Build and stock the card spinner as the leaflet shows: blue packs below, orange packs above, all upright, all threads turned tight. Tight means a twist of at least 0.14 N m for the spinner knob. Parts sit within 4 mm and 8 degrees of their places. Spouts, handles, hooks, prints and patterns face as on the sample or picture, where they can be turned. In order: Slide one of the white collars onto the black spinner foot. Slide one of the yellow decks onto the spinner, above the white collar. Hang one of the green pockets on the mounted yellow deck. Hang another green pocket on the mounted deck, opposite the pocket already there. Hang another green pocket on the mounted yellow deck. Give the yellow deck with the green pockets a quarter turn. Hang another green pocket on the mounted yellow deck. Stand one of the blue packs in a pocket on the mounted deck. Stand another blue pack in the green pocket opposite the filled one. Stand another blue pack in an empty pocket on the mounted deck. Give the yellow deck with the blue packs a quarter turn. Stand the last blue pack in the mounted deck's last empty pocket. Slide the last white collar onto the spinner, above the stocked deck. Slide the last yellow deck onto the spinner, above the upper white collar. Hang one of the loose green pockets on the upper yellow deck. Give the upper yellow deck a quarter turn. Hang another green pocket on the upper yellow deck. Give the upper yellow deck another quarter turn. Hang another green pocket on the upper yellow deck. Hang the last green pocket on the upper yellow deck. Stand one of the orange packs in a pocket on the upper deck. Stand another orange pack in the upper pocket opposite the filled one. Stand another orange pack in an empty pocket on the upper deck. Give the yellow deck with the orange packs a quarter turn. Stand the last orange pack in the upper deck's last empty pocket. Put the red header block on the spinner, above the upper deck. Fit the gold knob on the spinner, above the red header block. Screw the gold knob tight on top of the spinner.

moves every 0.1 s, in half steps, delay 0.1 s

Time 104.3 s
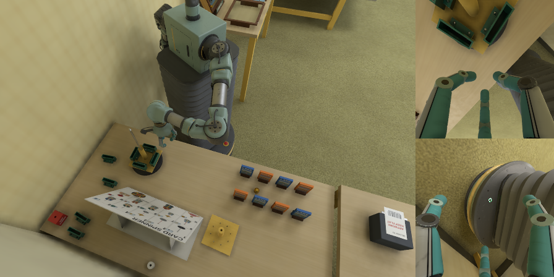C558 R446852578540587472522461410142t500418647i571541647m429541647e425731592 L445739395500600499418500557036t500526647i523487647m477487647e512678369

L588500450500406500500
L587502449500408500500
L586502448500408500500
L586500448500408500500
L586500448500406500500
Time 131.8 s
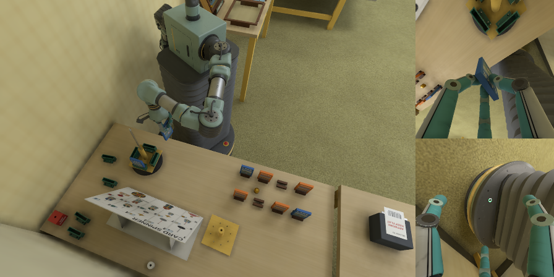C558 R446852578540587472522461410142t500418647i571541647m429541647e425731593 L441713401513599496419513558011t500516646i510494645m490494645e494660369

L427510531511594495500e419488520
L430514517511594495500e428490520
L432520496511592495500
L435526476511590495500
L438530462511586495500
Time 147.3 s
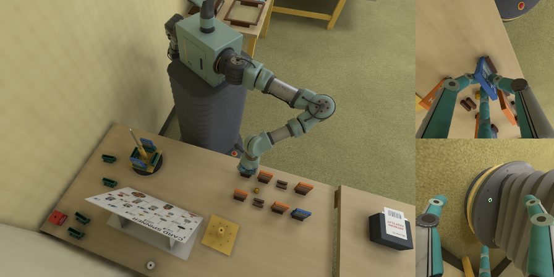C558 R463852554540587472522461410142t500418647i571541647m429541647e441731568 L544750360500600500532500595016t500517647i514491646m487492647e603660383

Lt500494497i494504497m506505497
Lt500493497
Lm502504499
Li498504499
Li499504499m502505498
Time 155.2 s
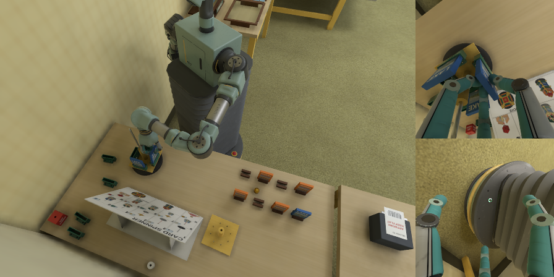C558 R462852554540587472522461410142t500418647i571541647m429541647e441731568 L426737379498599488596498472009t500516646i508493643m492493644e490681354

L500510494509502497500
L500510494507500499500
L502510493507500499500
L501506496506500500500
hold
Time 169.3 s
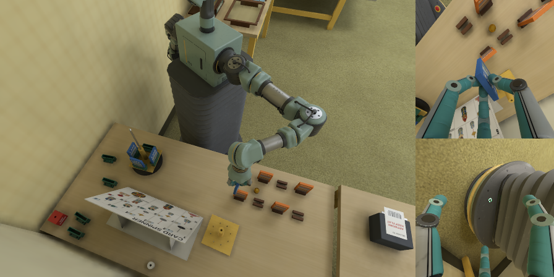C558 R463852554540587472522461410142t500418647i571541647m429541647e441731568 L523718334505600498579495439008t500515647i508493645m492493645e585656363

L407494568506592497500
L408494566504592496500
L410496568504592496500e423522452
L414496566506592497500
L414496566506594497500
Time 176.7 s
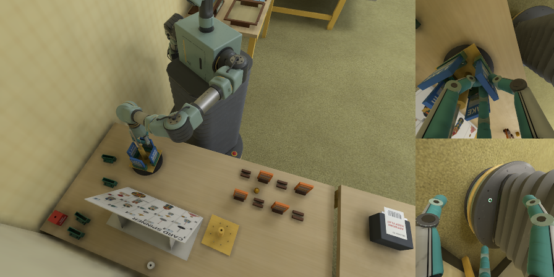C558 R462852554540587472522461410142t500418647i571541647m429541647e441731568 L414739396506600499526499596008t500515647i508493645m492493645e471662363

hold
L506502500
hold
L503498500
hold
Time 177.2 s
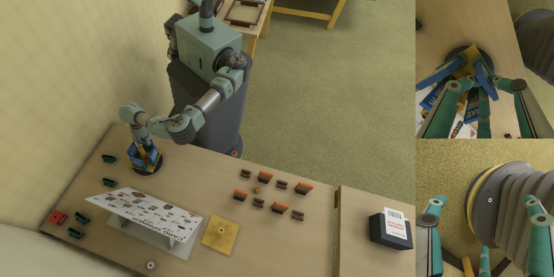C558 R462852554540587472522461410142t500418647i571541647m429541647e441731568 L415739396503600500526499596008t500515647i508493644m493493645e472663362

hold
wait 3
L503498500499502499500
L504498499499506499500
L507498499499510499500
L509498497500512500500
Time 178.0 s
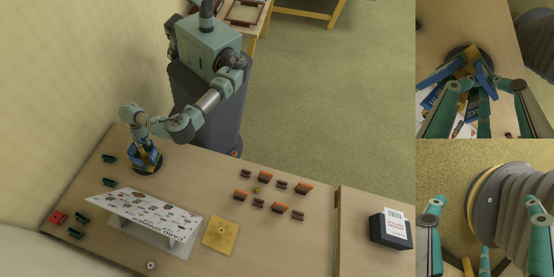C558 R462852554540587472522461410142t500418647i571541647m429541647e441731568 L415739395504600500528499596008t500515647i507493644m493493645e472663362

L509496497500512500500
L507496499500508500500
hold
L503498500
hold
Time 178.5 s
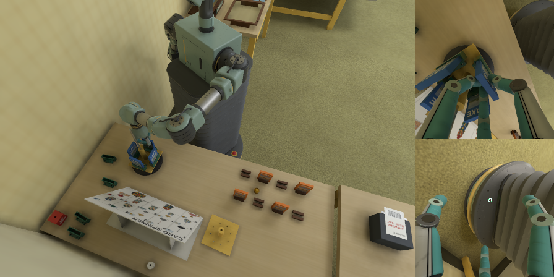C558 R462852554540587472522461410142t500418647i571541647m429541647e441731568 L416739395504600499535499594008t500515647i507492644m493493645e472662361

hold
Lt500495498i499502499m502503499
Lt500501500i499500500m501500500
Lt500502500i501499500m499499500
Lt500503500i503499500m497499500
Lt500503500i504498500m496498500
Lt500507500i509496501m491496501
Li509497502m490497501
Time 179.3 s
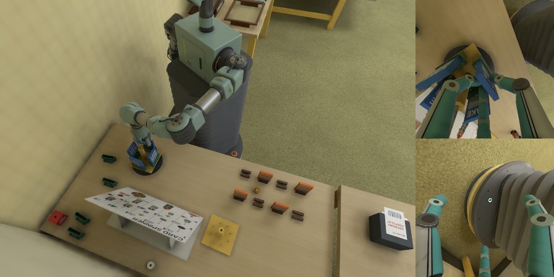C558 R462852554540587472522461410142t500418647i571541647m429541647e441731568 L416739395504600499535499594015t500519648i510491645m490491645e472662361

Lt500504499i508498502
Lt500501499m495499500
Li503500500
L503496500i502500500m498500500
hold
hold
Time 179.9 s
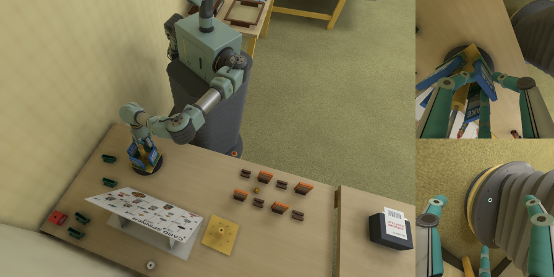C558 R462852554540587472522461410142t500418647i571541647m429541647e441731568 L416739395504600499535499594031t500524647i520488646m479488646e472662361

hold
L503476500t500504500i504498500m496497500
L503452500t500507500i506496500m494496500
L503422500
L507408504
L518404522i502499500
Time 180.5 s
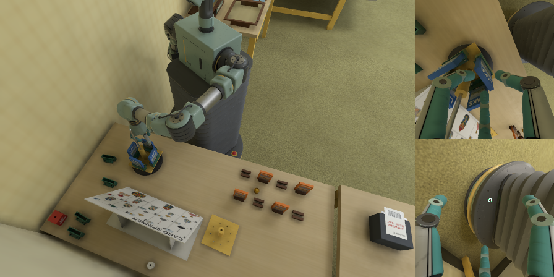C558 R462852554540587472522461410142t500418647i571541647m429541647e441731568 L416730395504600499535499594044t500531647i526485646m474485646e473657361

L536416543
L561446549500496500500
L584476538500490500500
L610504505499482499500
L628520471499476499500e591526445
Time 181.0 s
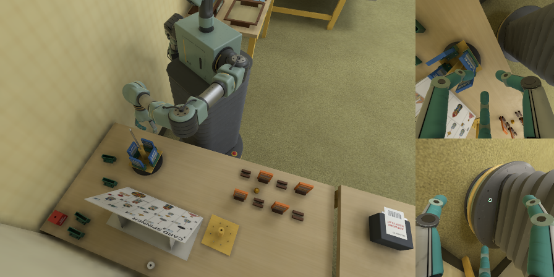C558 R462852554540587472522461411142t500418647i571541647m429541647e441731568 L427717403504600499531500595046t500531647i527484646m473484646e476647359

L638530447499472499500
L638532439497470500500
L636534433497470500500
L633534433497470500500
L631534432497470500500
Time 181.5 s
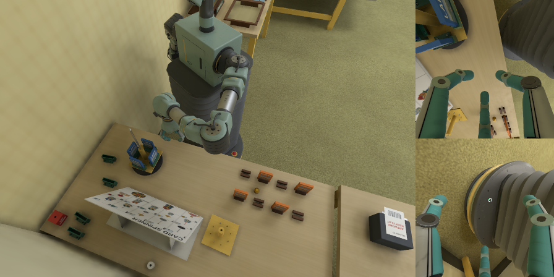C558 R462852554540587472522461410142t500418647i571541647m429541647e441731567 L461725389504600498507502600046t500531647i527484646m473484646e510654344

L630534430496472499500
L627534427496472499500
L626534429496472499500
L623534431497472500500
L621534433497472500500
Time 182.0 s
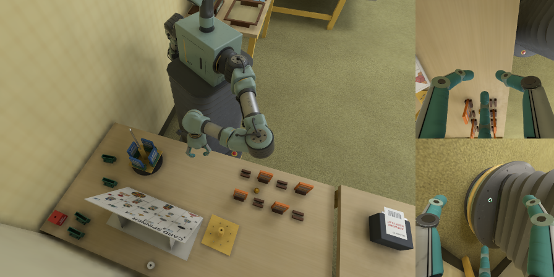C558 R462852554540587472522461410142t500418647i571541647m429541647e441731567 L490733373505600497484504599046t500531647i527484646m473484646e548658345

L620532431497472500500
L620532431494472500500
L620532431494472500500
L614530437494474500500
L579520457497482500500
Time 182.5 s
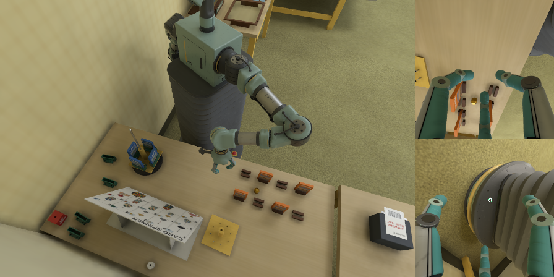C558 R463852554540587472522461410142t500418647i571541647m429541647e441731567 L515740358505600495464506593046t500531647i527484646m473484646e575659356

hold
L506500497
hold
hold
hold
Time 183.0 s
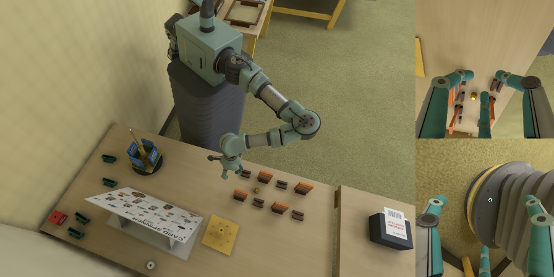C558 R462852554540587472522461410142t500418647i571541647m429541647e441731567 L522743354506600495459507591046t500531647i527484646m473484646e584659363

hold
L499496504
hold
hold
L500498503
L500498503
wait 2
B500501498
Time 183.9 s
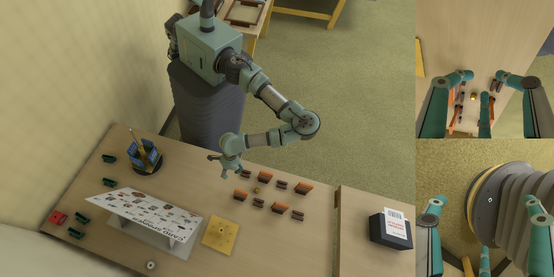C558 R462852554540587472522461410142t500418647i571541647m429541647e441731567 L522743355505600495459507591046t500531647i527484646m473484646e584659362

B498503492
B496507482
B493512472
B492516463
B490519454
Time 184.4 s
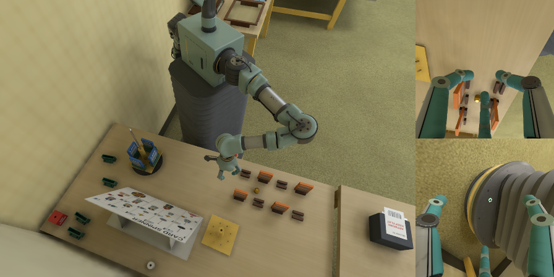C558 R470852555539587470516461409142t500418647i571541647m429541647e448731569 L517742352505600494465507593046t500531647i527484646m473484646e581659358

B488523446
B486526439
B486529433
B485531427
B484533422
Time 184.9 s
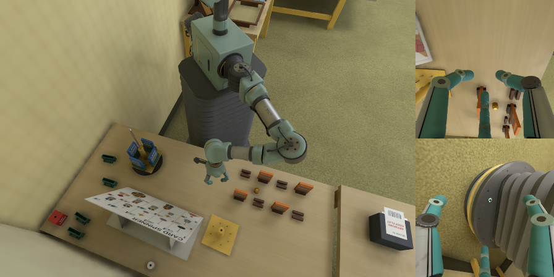C558 R500852553531587462497461408142t500418647i571541647m429541647e479731572 L503742345504600493485507599046t500531647i527484646m473484646e567659338

B483534418
B483536415
B482537414
B482537414
B483536416
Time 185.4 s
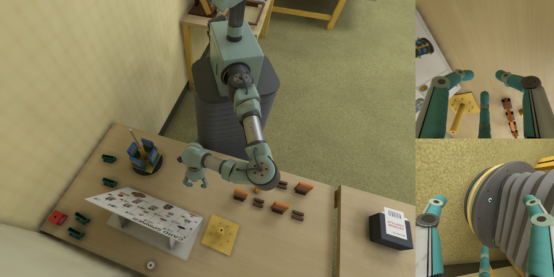C558 R543852539517587454467461414142t500418647i571541647m429541647e532731561 L478742341501600492518507598046t500531647i527484646m473484646e534659312

B483535418
B484534421
B484532425
B486529430
B487526436
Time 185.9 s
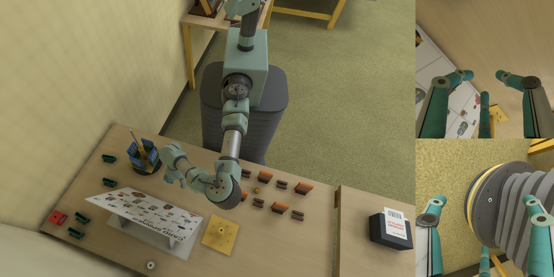C558 R573852516504587451445461426142t500418647i571541647m429541647e570731541 L457743343499600492544507589046t500531647i527484646m473484646e502659300

B488524443
B489521452
B491517460
B493512469
B495508479
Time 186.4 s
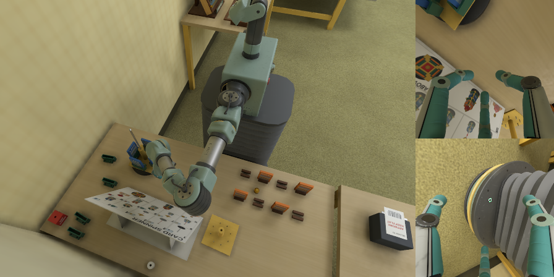C558 R588852498496587451433461436142t500418647i571541647m429541647e589731524 L445743348498600493559507581046t500531647i527484646m473484646e482659298

B497505489
hold
hold
hold
L534460464500496500500
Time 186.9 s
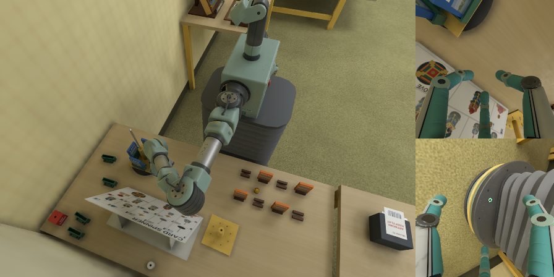C558 R590852496495587451432461438142t500418647i571541647m429541647e591731521 L443742349498600493560507579046t500531647i527484646m473484646e480659298

L565424428500494500500
L581398401
L571396402
L559396403498498501500e644482488
L551398405e630476498
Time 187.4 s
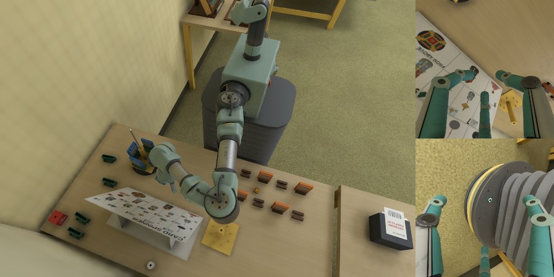C558 R590852496495587451432461438142t500418647i571541647m429541647e591731521 L456725331498600493558507581046t500531647i527484646m473484646e507657291

L548398402e618466507
L544398397499498498500e599458512
L538398390499496498500
L527402387498494501500
L502414379498492501500e530444512
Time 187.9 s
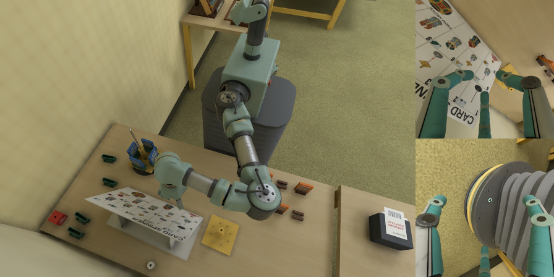C558 R590852496495587451432461438142t500418647i571541647m429541647e591731521 L466702308498600493556507583046t500531647i527484646m473484646e533649292

L476428376498488501500e491456505
L444452378498482501500e449468495
L416474384497480503500e418484489
L396494392497478503500e393496488
L387504398497478503500e377512490
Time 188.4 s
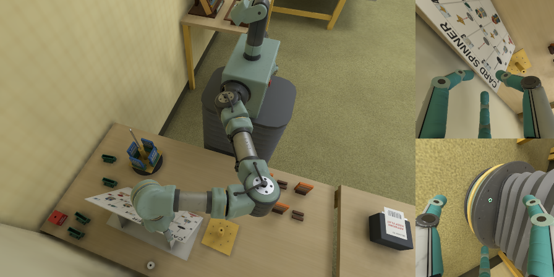C558 R590852496495587451432461438142t500418647i571541647m429541647e591731521 L454689278497600492544508589046t500531647i527484646m473484646e524640292

L390508410499478502500
L404518421497480503500
L436560447
L469608471
L491640488e493552496
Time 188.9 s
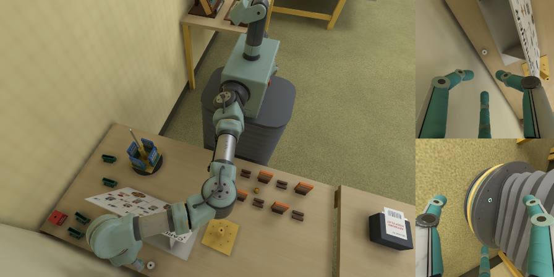C558 R590852496495587451432461438142t500418647i571541647m429541647e591731521 L436700261498600491532509594046t500531647i527484646m473484646e503645292

L498648492e493554496
L496644493
L495638491
L495624491
L497608490
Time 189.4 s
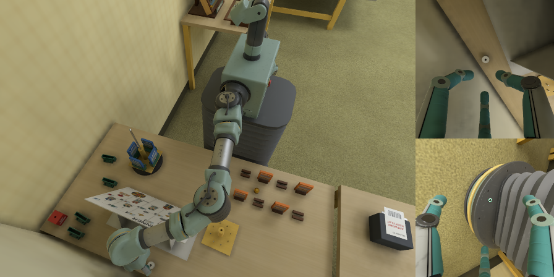C558 R590852496495587451432461438142t500418647i571541647m429541647e591731521 L435733259497600491533510594046t500531647i527484646m473484646e498655292

L500588492
L500572492
L500554494
L498538494
L501520498
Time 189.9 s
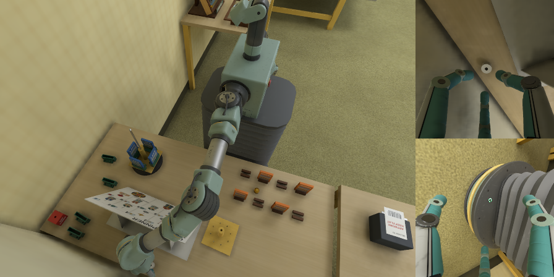C558 R590852496495587451432461438142t500418647i571541647m429541647e591731521 L434749257497600491533510594046t500531647i527484646m473484646e491658294

hold
L502498501
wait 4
L501496502
hold
hold
L503514503500498500500
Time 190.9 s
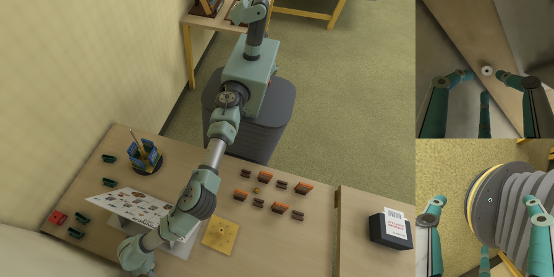C558 R590852496495587451432461438142t500418647i571541647m429541647e591731521 L434751257497599490533510594046t500531647i527484646m473484646e489659295

L503532503
L503548503
L501550502501500502500
L502542501
L502532499
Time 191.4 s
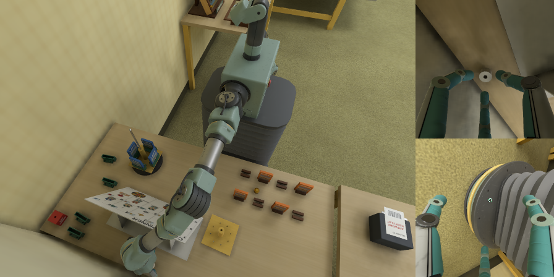C558 R590852496495587451432461438142t500418647i571541647m429541647e591731521 L434759257497600491532510594046t500531647i527484646m473484646e483661296

L502516501500500500500
hold
hold
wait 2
Lt500496500i497502500m503502500
Lt500488500i490506500m509506500
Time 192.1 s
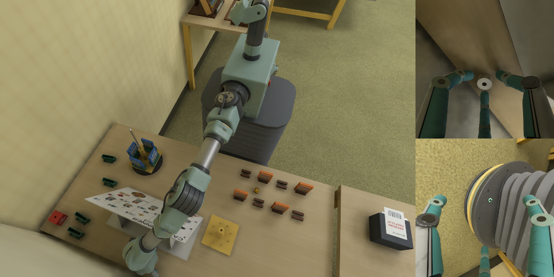C558 R590852496495587451432461438142t500418647i571541647m429541647e591731521 L434764257497600491532510594046t500531647i527484646m473484646e480663298

Lt500488500i490506500m509506500
Li490506500m509505500
Lt500497498i495503498m504502498
Lt500494497i492504496m508504496
Lt500491496i490506494m511506495
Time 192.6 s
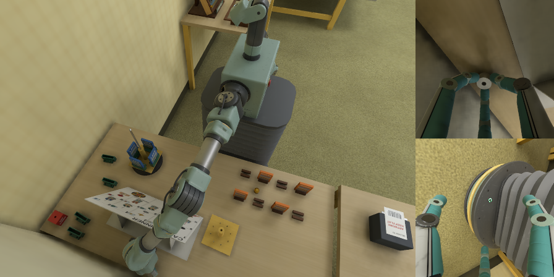C558 R590852496495587451432461438142t500418647i571541647m429541647e591731521 L434764257497600491532510594024t500519646i517490647m482490646e480663298

Lm510505496
hold
hold
L502476501t500493497
L503452503
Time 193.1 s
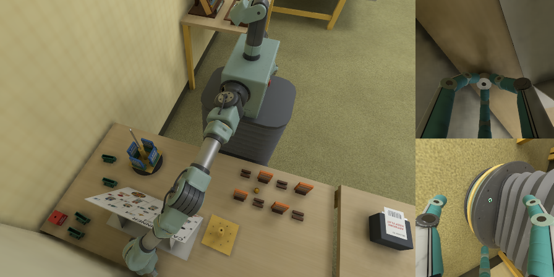C558 R590852496495587451432461438142t500418647i571541647m429541647e591731521 L434764257497600491532510594022t500518646i517491646m483490646e480662298

L504420505
Re502500499 L504396507e564466476
L507370511500494500500
L508354512500490500500
L507344517501484502500
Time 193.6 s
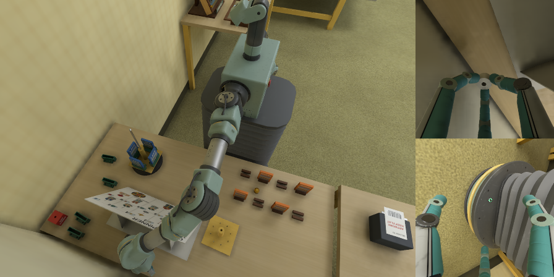C558 R590852496495587451432461438142t500418647i571541647m429541647e591731521 L435743259497600491530509595022t500518646i517491646m483490646e496654293

L507342517501482502500
L507342517501478502500e536460496
L507342517502478501500e523462500
L507348517502478501500i490504495m509506495e513462503
L508358521502478501500
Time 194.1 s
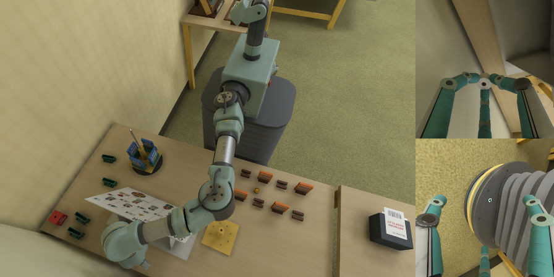C558 R590852496495587451432461438142t500418647i571541647m429541647e591731521 L436710261496599490516510598022t500518646i517491646m483490646e504646292

L517388541502472501500
L529422569504464501500
L544456600504452501500e556484499
L554476620505440503500i492505496e563500497
L555494634507434502500e557518495
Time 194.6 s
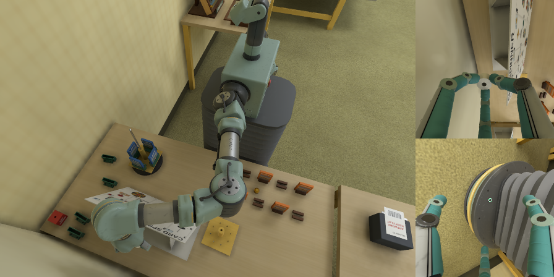C558 R590852496495587451432461438142t500418647i571541647m429541647e591731521 L442687275497600492487508599022t500518646i516490645m482491646e513638292

L550506638507430502500e542528495
L536520639507430502500e515538494
L524534641506428500500e488550493
L511544640508428500500
L501550639506430500500
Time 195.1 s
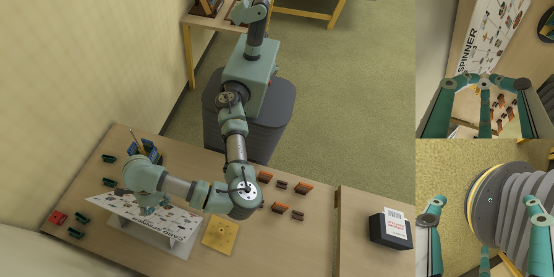C558 R590852496495587451432461438142t500418647i571541647m429541647e591731521 L451689303499600494441504580022t500518646i516490645m483491645e518644291

L492548637506430500500m510505495
L482540638506428498500
L469518637506426498500
L457494632504426499500
L444460623504432499500
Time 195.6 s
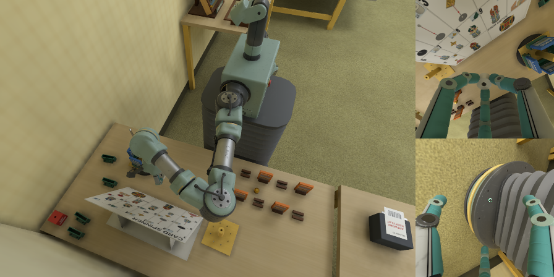C558 R590852496495587451432461438142t500418647i571541647m429541647e591731521 L448699335501600498407502537022t500518646i517490646m483491645e500654292

L434438614504440499500
L425428612502450499500e352482574
L421434613502460499500e361470584
L420444615500472500500e371466591
L423458612500482500500e387472595
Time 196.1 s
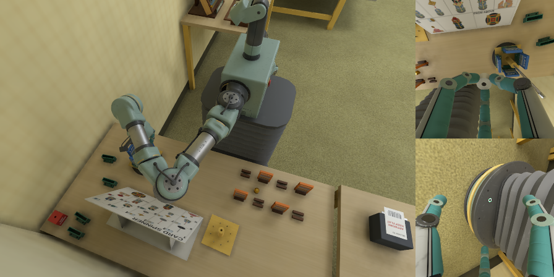C558 R590852496495587451432461438142t500418647i571541647m429541647e591731521 L432688362503600500400503492022t500518646i517490646m483491645e466651306

L431468604500488500500e403482593
L440474591502492499500e425482583
L450478574502494499500e442488570
L461486556500496500500e458488557
L476500535
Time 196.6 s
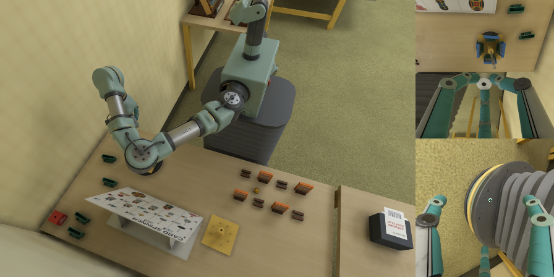C558 R590852496495587451432461438142t500418647i571541647m429541647e591731521 L416681385504600501402504482022t500518646i517490646m483491645e444646326

L490512515501498502500
L499514502
hold
hold
hold
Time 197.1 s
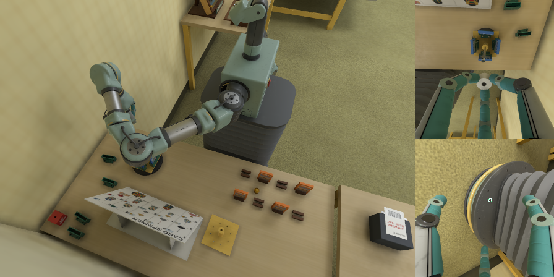C558 R590852496495587451432461438142t500418647i571541647m429541647e592731521 L413682389503600501402503480022t500518646i517490646m483491645e441647330

hold
hold
Li491506496m510504496
L505498496
hold
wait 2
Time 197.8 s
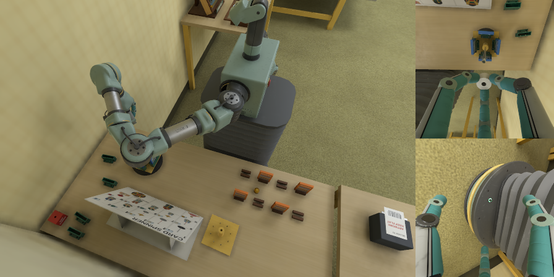C558 R590852496495587451432461438142t500418647i571541647m429541647e591731521 L413682389503600501402503480022t500518646i517491646m483490645e441647330

hold
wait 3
Li490504496m509506496
hold
L500498494
L495498483499500498500
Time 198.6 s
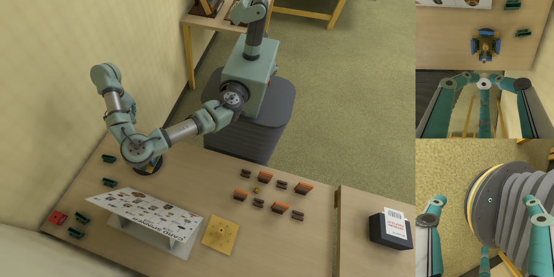C558 R590852496495587451432461438142t500418647i571541647m429541647e591731521 L413682389503600501402503480022t500518646i517490646m483490646e441647330

L492500471
L491500465501500496500
L492502465
L495502474
L498502484
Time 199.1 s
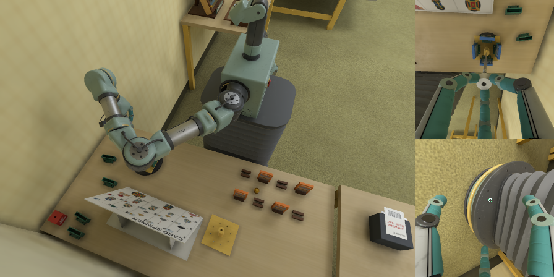C558 R590852496495587451432461438142t500418647i571541647m429541647e591731521 L411683382506600501402506480022t500518646i517490646m483491646e444647326

L500502494
L501502498
L502504501
L502504501
L502506499
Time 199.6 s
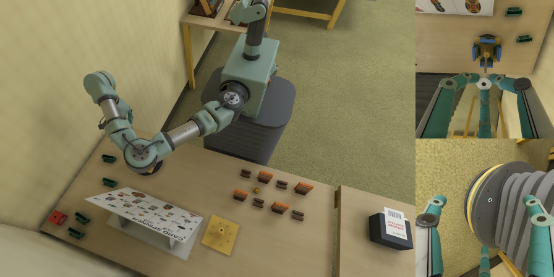C558 R590852496495587451432461438142t500418647i571541647m429541647e591731521 L411684381506600501402506480022t500518646i517490646m483491646e445648325

L502506499
L502506499
L502504499
L502502499
hold
